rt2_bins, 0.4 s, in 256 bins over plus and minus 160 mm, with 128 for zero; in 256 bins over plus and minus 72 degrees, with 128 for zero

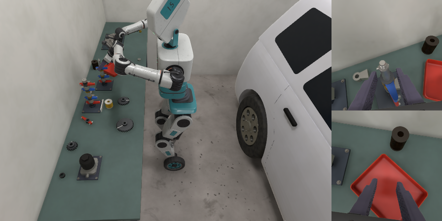R 521 -365 111, 37 0 -93, -1 -100 0, 45. L 571 -157 183, 63 -15 -76, -23 -97 0, 45. Base. Camera 176 1150 1129, -6 -67 -74, -100 5 4

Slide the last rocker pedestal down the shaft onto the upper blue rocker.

0 127 130 128 127 128 128 88 87 147 156 128 128 127 165 128 128 128
